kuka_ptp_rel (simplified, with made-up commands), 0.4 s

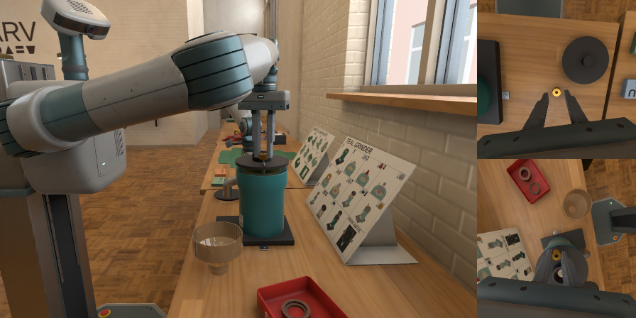R joints 103 23 -84 99 104 -99 -169, 571 -58 274, 0 0 -100, -92 39 0, 24. L joints 106 44 -124 114 -88 64 78, 547 255 48, 0 0 -100, -22 98 0, 40. Torso joints 603. Base. Camera 508 -823 449, -1 97 -24, 100 0 -2

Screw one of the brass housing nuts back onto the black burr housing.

R: PTP_REL {A1 -0.67, A2 0.10, A3 -0.27, A4 0.35, A5 -0.67, A6 0.45, A7 0.08}
R: GRIP(14.2)
